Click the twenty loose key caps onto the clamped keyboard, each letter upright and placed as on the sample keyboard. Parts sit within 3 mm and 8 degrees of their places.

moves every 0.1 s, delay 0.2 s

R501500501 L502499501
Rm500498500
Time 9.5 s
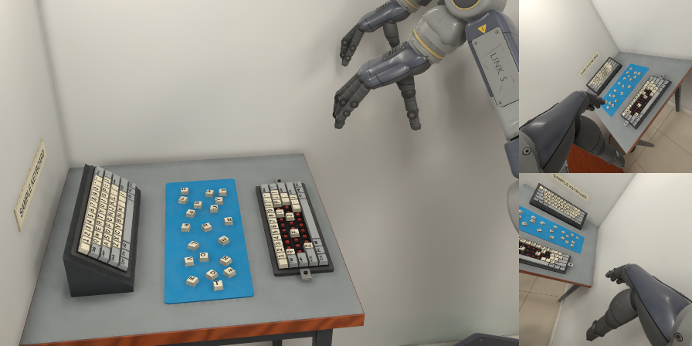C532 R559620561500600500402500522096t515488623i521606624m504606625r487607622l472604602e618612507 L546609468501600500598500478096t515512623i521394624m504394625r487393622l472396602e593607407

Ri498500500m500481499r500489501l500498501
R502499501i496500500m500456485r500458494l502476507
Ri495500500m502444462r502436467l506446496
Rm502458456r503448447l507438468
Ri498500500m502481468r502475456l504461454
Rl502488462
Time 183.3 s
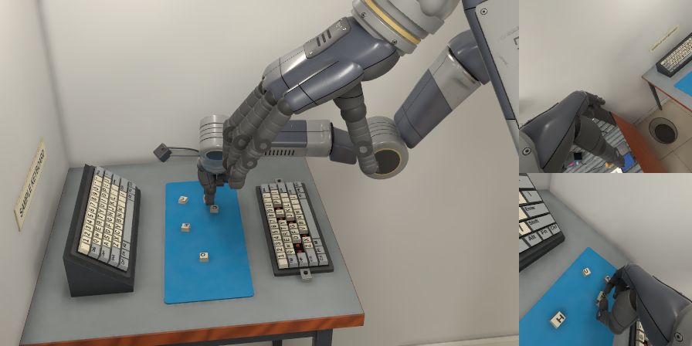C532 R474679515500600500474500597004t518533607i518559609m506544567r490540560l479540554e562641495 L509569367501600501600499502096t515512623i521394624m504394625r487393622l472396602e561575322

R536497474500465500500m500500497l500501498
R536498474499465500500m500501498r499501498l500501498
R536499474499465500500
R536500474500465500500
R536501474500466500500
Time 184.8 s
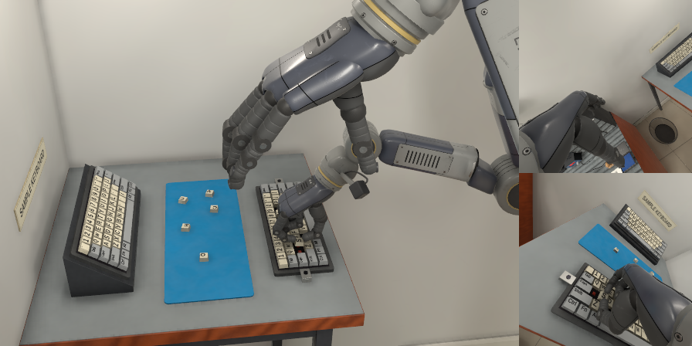C532 R517682484500600500401500487004t518533607i518559608m506545563r490542556l478542551e617650486 L509569367501600501600499502096t515512623i521394624m504394625r487393622l472396602e561575322

hold
hold
R500500500
hold
R500500501
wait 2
R501500502500498500500
R500501503500495501500
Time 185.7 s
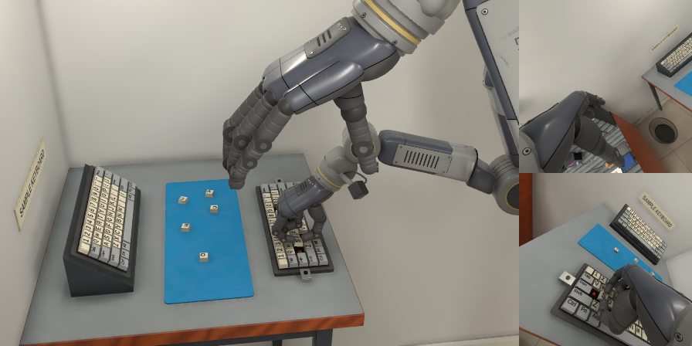C532 R516682484500600500401500487004t518533607i518559608m506545563r490542556l478542551e617650486 L509569367501600501600499502096t515512623i521394624m504394625r487393622l472396602e561575322

R500502503
R501502501500499500500
hold
hold
R501500501
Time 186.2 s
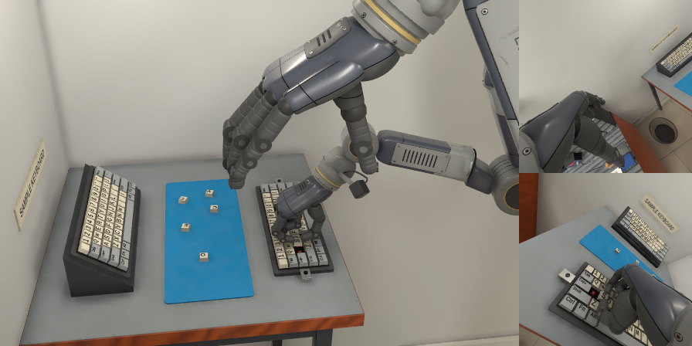C532 R516683484500600500401500483004t518533607i518559608m506545563r490542556l478542551e617650486 L509569367501600500600499502096t515512623i521394624m504394625r488393622l472396602e561575322

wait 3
Rt500503498i501497498
Rt500500499i500499500
Rt500498500i500502500
Rt500496501i499503500
Rt500495501i499505500m500500501r500500501
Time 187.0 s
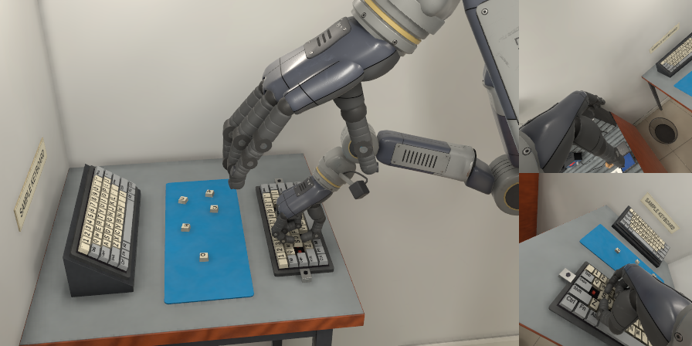C532 R516683484500600500401500483005t518532606i518559608m506545563r490542556l478542551e617650486 L509569367501600501600499502096t515512623i521394624m504394625r487393622l472396602e561575322

Rt500498500i500505500m500499505r500498503l500499501
Ri500503500m500500506r500499506l501498505
Rm500500506r500499504l500498504
R501498501500500499500m500500506r500500503l501498506
R503495501500500497500m500499505r500500502
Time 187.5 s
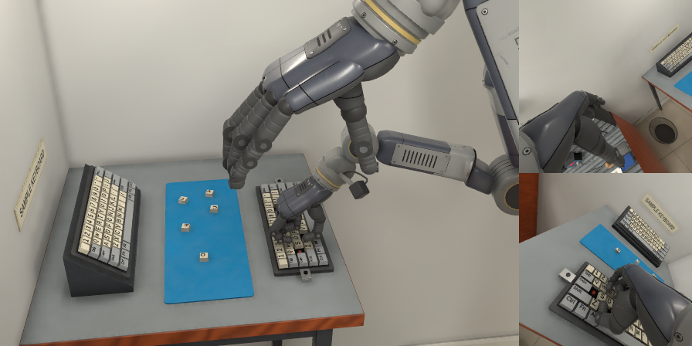C532 R516683484500600500401500483011t518529607i518565608m506544569r490540561l478540555e617650486 L509569367501600501600499502096t515512623i521394624m504394625r487393622l472396602e561575322

R508495502500500496500l501500504
R515498504501500495500r500500502l500500502
R515502505501500496500r500500502
R509506503r500500502
R503507501500500499500r500500502
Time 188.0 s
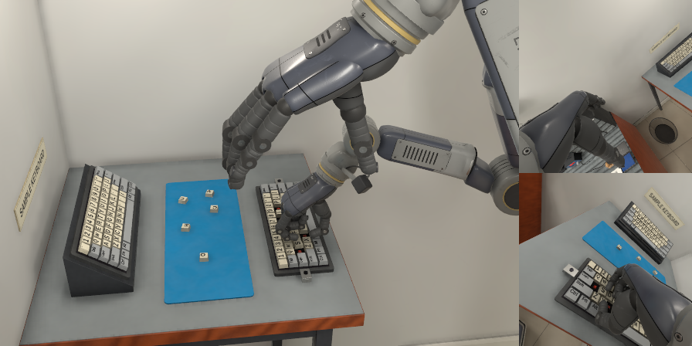C532 R521682486507600501402507483010t518529607i518565608m506543574r490540564l478539559e617650485 L509569367501600501600499502096t515512623i521394624m504394625r488393622l472396602e561575322

R501508500
R501508500t499500500
R502507500i499502502
R503501500500499500500
R503493500500499501500
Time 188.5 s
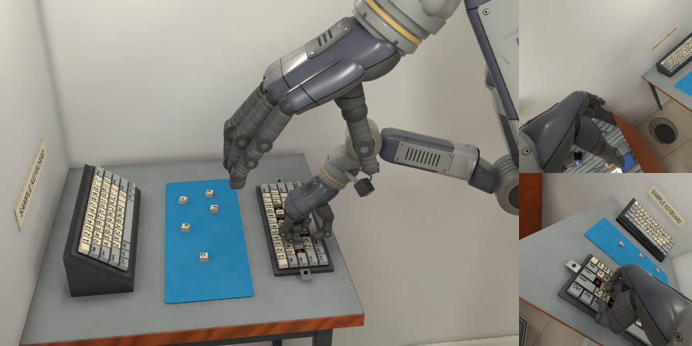C532 R521684486507600501402507483009t517529606i518563606m506543574r490540566l478539559e618649485 L509569367501600501600499502096t515512623i521394624m504394625r488393622l472396602e561575322

R499487500499500503500i499502502
R492486499499501505500
R480489497499501505500i500499500
R464493494500502503500i500499499
R454496493500503501500
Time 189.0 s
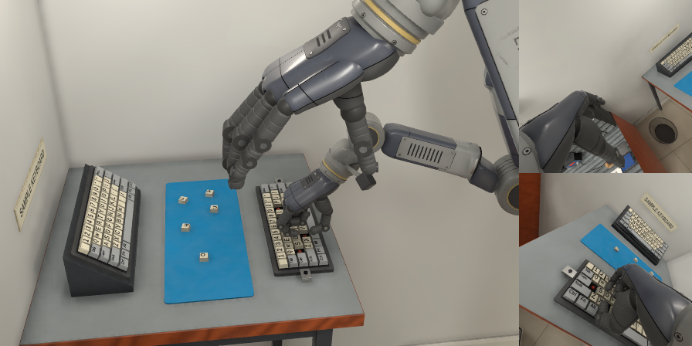C532 R517679485500600500401500483011t517529606i517566609m506543574r490540566l478539559e616650486 L509569367501600501600499502096t515512623i521394624m504394625r487393622l472396602e561575322

R450497493500503500500
R450498493500503500500
R451499492
R452502492500503501500
R452505492500503501500e455489509
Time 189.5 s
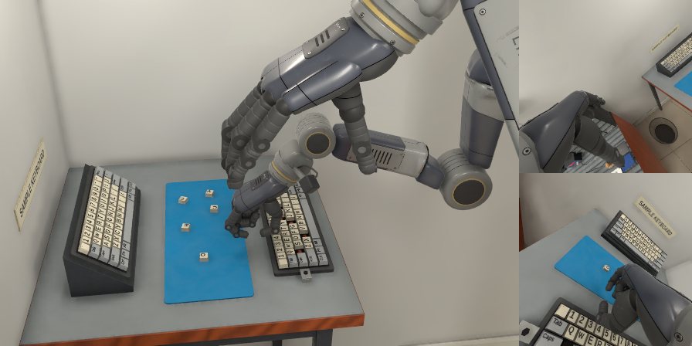C532 R490678480501600500401501488010t517529607i517565608m506543574r490540566l478539559e589651493 L509569367501600500600499502096t515512623i521394624m504394625r488393622l472396602e561575322

R460511493500502501500
R474518496499502501500
R488519498
R497515501 L502499501
R501509501
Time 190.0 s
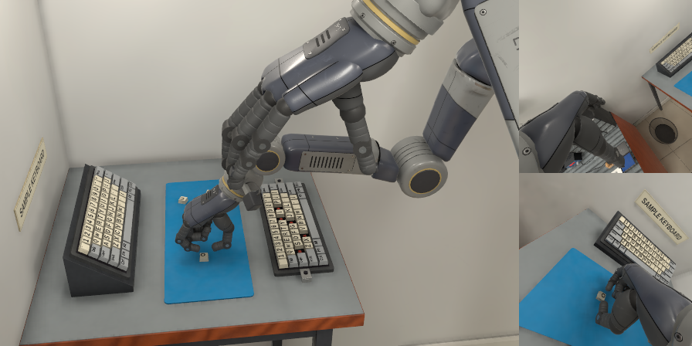C532 R472685476501600500400501492010t517529607i517565608m506543574r490540566l478539559e573646495 L509569367501600501600499502096t515512623i521394624m504394625r487393622l472396602e561575322

hold
hold
hold
R502500499500501500500t500505500i500495500
R503499499500502500500
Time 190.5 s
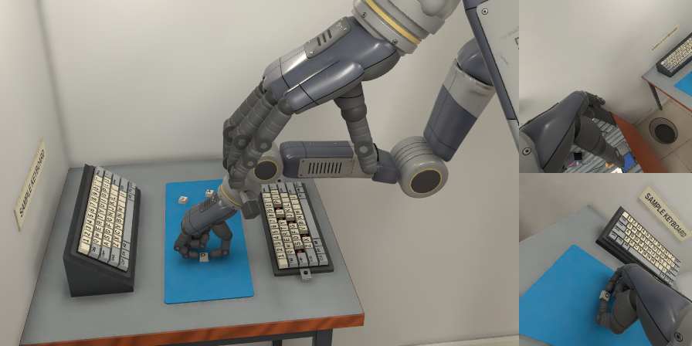C532 R471687476500600500400500492010t517529607i517565608m506543574r490540566l478539559e573646495 L509569367501600500600499502096t515512623i521394624m504394625r487393622l472396602e561575322

Ri501495500
R501499500500501500500i501495500
R501500500t500498500i500499500
Rt500500498i500498498
Rt501503497i501496497m500500497r500500497l501501498
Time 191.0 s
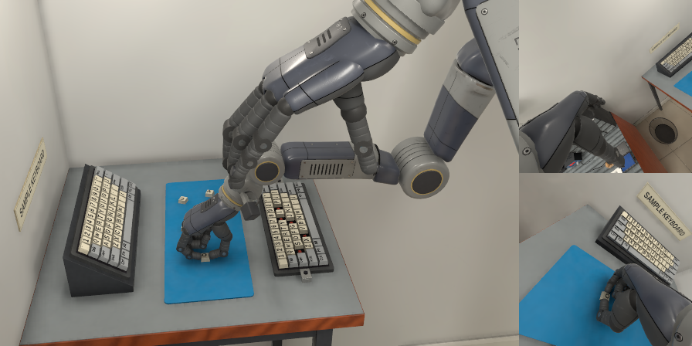C532 R472687476500600500400500495004t517532607i518560609m506543574r490540566l478539559e574647495 L509569367501600501600499502096t515512623i521394624m504394625r487393622l472396602e561575322

R501499501t501505497i501495497
R501495501m500500497r500500497l501501497
R502490502500499500500t500505498i501494498m500500497r500500497
R505484505500495500500t500505498m500500497l500500498
R509481509500489500500i501493498m500500497r500500497l500500498
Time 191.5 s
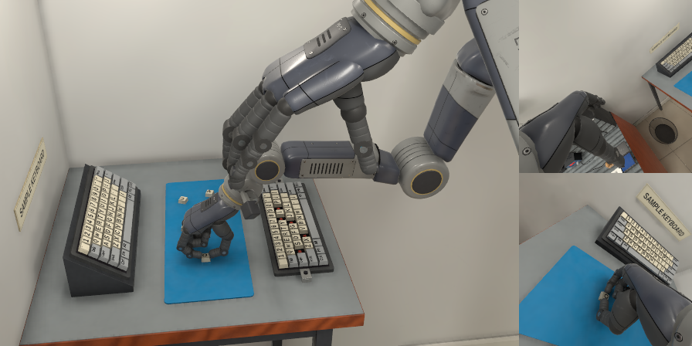C532 R472685476500600500400500494004t518533606i518559607m506543570r490540562l479540556e574646495 L509569367501600501600499502096t515512623i521394624m504394625r487393622l472396602e561575322

R518484518500478500500t500506497m500500497l500500498
R526489527500467500500m500500497r500501497l500501498
R530493531500462500500
R531496532500461500500i501493496m500500497r500501498l500501498
R530498532499460500500
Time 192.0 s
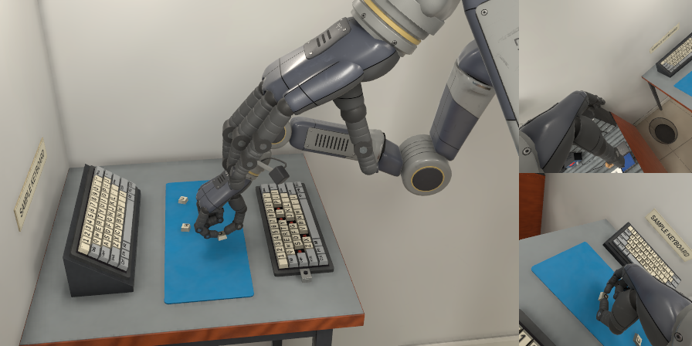C532 R482678487500600501413500450003t518533606i518559609m506544566r490541558l478541553e578647500 L509569367501600501600499502096t515512623i521394624m504394625r487393622l472396602e561575322

R530500532499460499500
R530500532500461499500m500501499r500501499l500501498
R531501532500461499500
R531503531500461499500
R529506529500463499500t500506497m500501500r499501499
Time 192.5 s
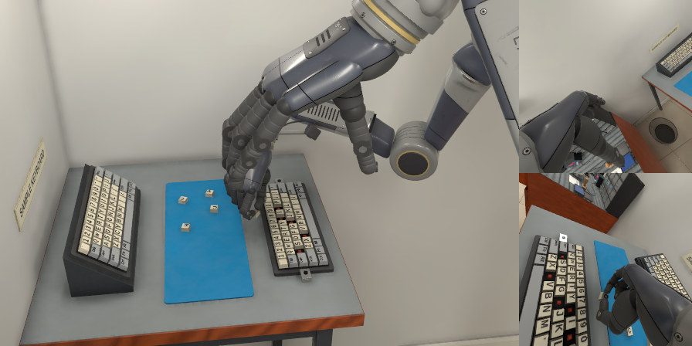C532 R498678504499600500470500405004t518533606i518559608m506544563r490542557l478542551e574644510 L509569367501600501600499502096t515512623i521394624m504394625r487393622l472396602e561575322

R522509522500473499500
R514510514500483499500
R507507507
hold
R501500500500500500500
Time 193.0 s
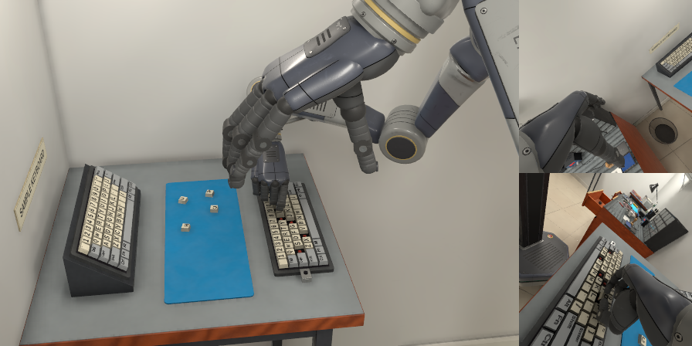C532 R507682514500600500513500401004t518533607i518559608m506545563r489543556l478542550e571640517 L509569367501600500600499502096t515512623i521394624m504394625r488393622l472396602e561575322

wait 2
R501501499
R501502499500501500500
R501502499
R501502500
hold
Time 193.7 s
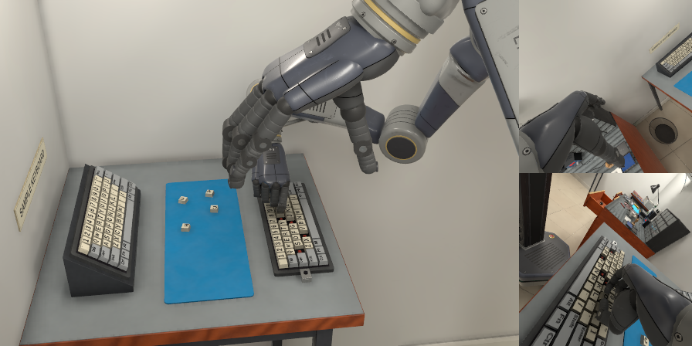C532 R508683514500600500512500401004t518533607i518559608m506545563r489543556l478542550e571640517 L509569367501600500600499502096t515512623i521394624m504394625r488393622l472396602e561575322

hold
Rt501506498i501496499
Ri500498500
Rt501505498
Rt500506498i500498500
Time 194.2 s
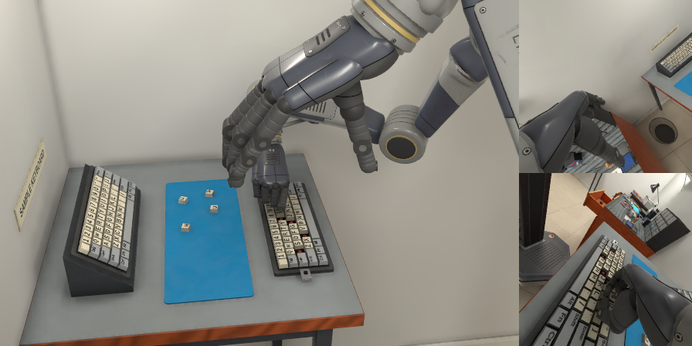C532 R507684514500600500512500401000t518536606i520551605m506545563r489543556l478542550e571640517 L509569367501600500600499502096t515512623i521394624m504394625r488393622l472396602e561575322

hold
R501499499t500507498i500498500
Rt501507497i501498499
Rt501507497i501497499
Rt501507497
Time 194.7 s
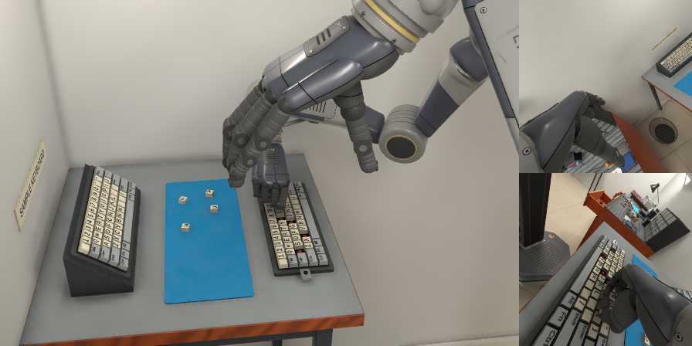C532 R507683515500600500512500401000t517537606i520550606m506545563r489543556l478542550e571640517 L509569367501600500600499502096t515512623i521394624m504394625r488393622l472396602e561575322

Ri500497499
R501499499
Rt501508497i500497499
Ri500496499
hold
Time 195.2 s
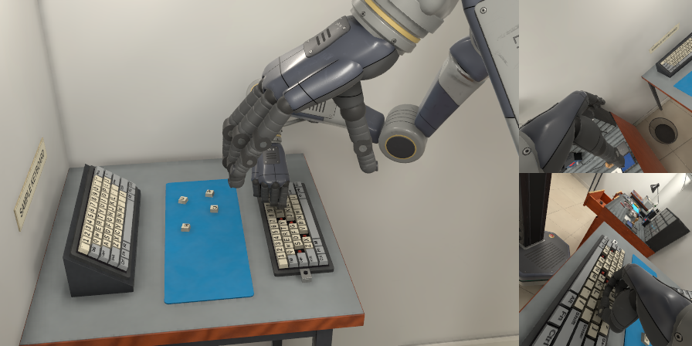C532 R507683515500600500512500401000t518538606i520549606m506545563r489543556l478542550e571640517 L509569367501600500600499502096t515512623i521394624m504394625r487393622l472396602e561575322

hold
Rt500504497i500501499m500500502r500500502l501499502
Rt500496500i499510501m500499503r500499504l500499504
Rt500491499i498516501m500499509r501497507l501497508
Rt500490500m500499506r501498507
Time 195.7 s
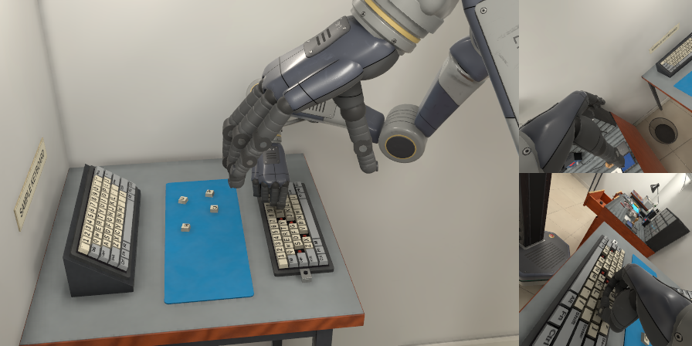C532 R507683515500600500512500401000t518537607i519552607m507545564r489542558l478541552e571640517 L509569367501600500600499502096t515512623i521394624m504394625r487393622l472396602e561575322

Rt500493500r500499505
Rt500498500m500500504r500500502
Rr500500502l500500501
hold
hold
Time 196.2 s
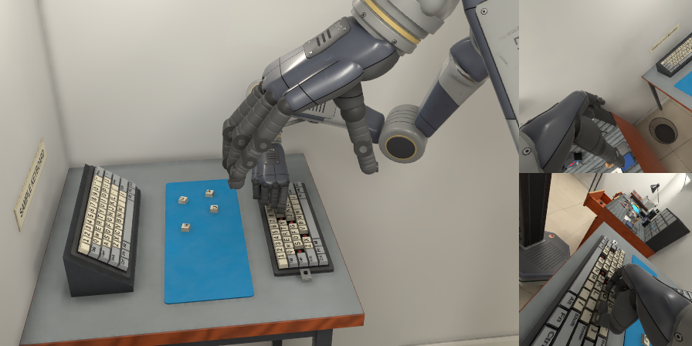C532 R507683514500600500512500401011t518529606i518565608m507544573r490540565l479539559e571640517 L509569367501600500600499502096t515512623i521394624m504394625r487393622l472396602e561575322

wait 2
R501497501502500500500
R500494503504500500500
R498496509505500501500
R497500514506500501500
R499504511
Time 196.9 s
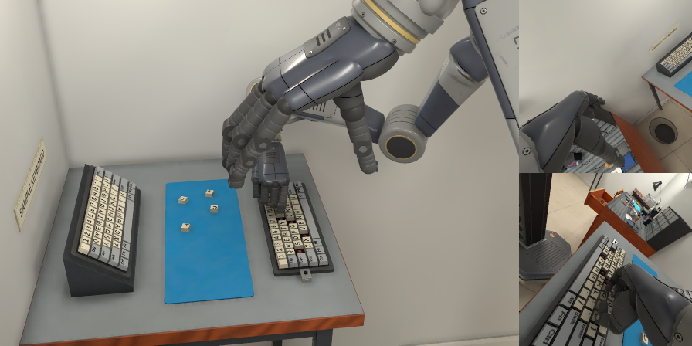C532 R507682516500600503512503401011t518529606i518565608m507544574r490540566l478539559e571640517 L509569367501600500600499502096t515512623i521394624m504394625r488393622l472396602e561575322

R500507504
R501508501
R501508501
R501508501
R501506501
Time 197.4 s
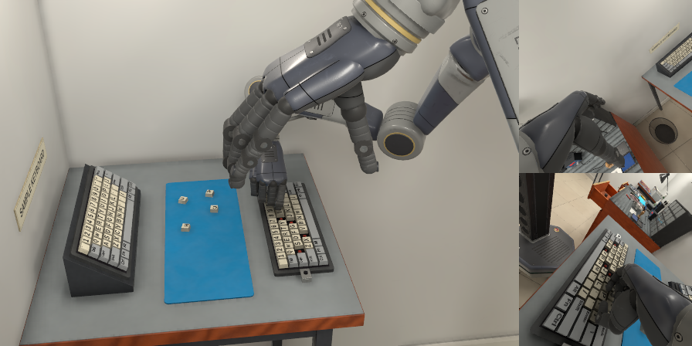C532 R506684519499600507512507401011t518529606i518565606m507544574r490540566l478539559e570639518 L509569367501600501600499502096t515512623i521394624m504394625r487393622l472396602e561575322

R501498502499500500500i499501503
R500490503498501500500i499502504
R498487502496505500500
R495488500494510500500i500499500
R489491499496520500500i500499499
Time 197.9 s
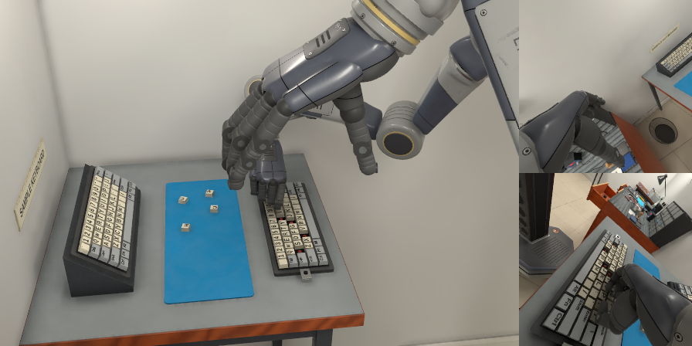C532 R506682520499600505510505401011t518529606i517566609m507544574r490540566l478539559e570639519 L509569367501600500600499502096t515512623i521394624m504394625r488393622l472396602e561575322

R482493498499528500500
R479496498500533500500
R478497498500534500500
R478498499500534501500
R478499499500534501500
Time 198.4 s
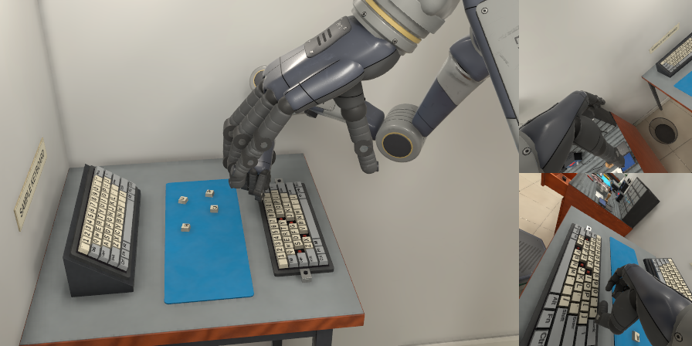C532 R497678519500600500464500407011t518529606i517565608m507544574r490540566l478539559e571641515 L509569367501600500600499502096t515512623i521394624m504394625r488393622l472396602e561575322

R479500498500535500500
R479500498500534500500
R478501499501534501500
R478502498501534501500
R479505498500534500500
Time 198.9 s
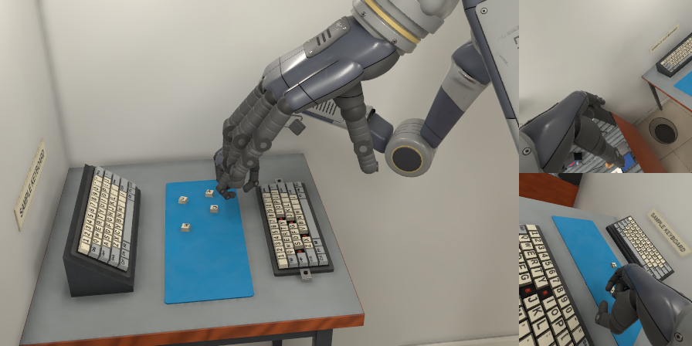C532 R484678518501600500415500447011t518529606i517565608m507544574r490540566l478539559e574645507 L509569367501600500600499502096t515512623i521394624m504394625r488393622l472396602e561575322

R480509498500532500500
R485514499500524501500
R492517499500514501500
R498515500500507500500
R500511500
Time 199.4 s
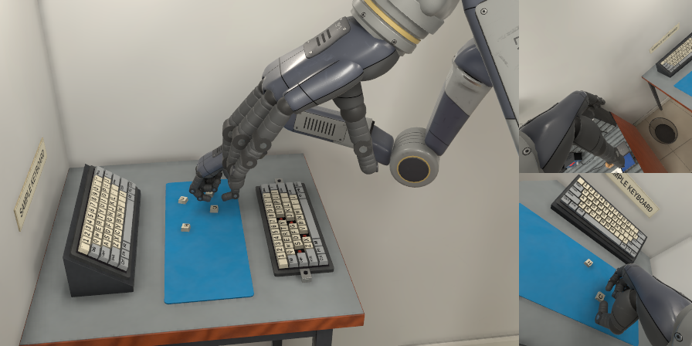C532 R474683517500600500400500499011t518529606i517565608m507544574r490540566l478539559e574646502 L509569367501600500600499502096t515512623i521394624m504394625r487393622l472396602e561575322

R501506501
hold
hold
R501499500
hold
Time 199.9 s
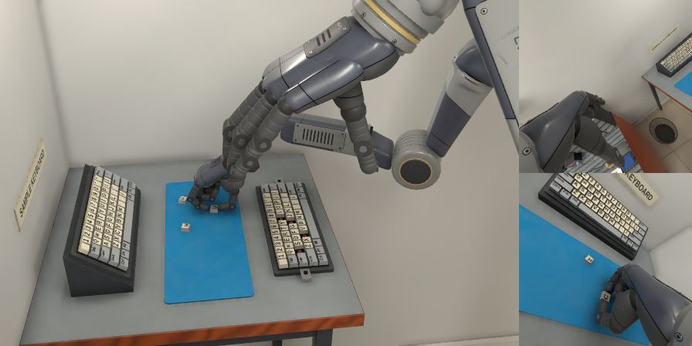C532 R473687517500600500400500502011t518529606i517565608m507544574r490540566l478539559e574646502 L509569367501600500600499502096t515512623i521394624m504394625r487393622l472396602e561575322

hold
R501499501t500505500i501495500
R500499502
Ri501495500
Ri500495500
R501499500t500497500i500499499
Rt500500499i500497498m500500499r500500499l500500499
Rt500504498i501495497m500500497r500500497l501500497
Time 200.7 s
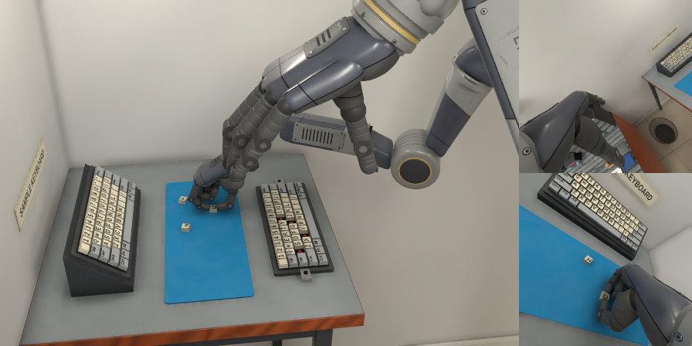C532 R473687517500600500400500502004t518533607i518560609m507544574r490540566l478539559e574646502 L509569367501600500600499502096t515512623i521394624m504394625r488393622l472396602e561575322

R501499500t501505497i501495497
R501495500t500506497i501493497m500500497r500500497
R502490500m500500497r500500497l501501497
R506484498501504500500m500500497
R512482494501509500500t500506497m500500497r500500497
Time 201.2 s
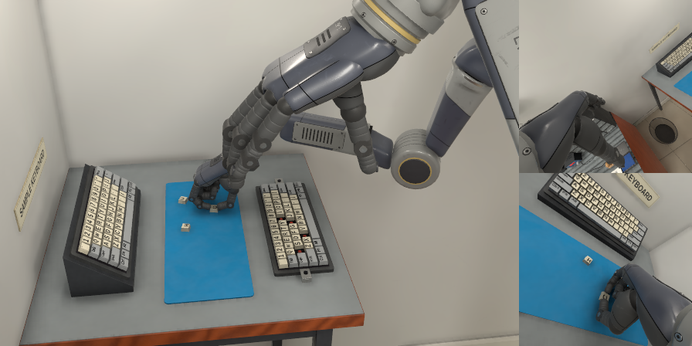C532 R473686517500600500400500502004t518532606i518559608m507544571r490540563l479539556e574646502 L509569367501600500600499502096t515512623i521394624m504394625r487393622l472396602e561575322

R524485486500519500500m500500497r500500497l500500498
R534489481499528500500
R539493478500533500500m500500497r500501497l500500498
R540496478500534499500
R540499478500534499500
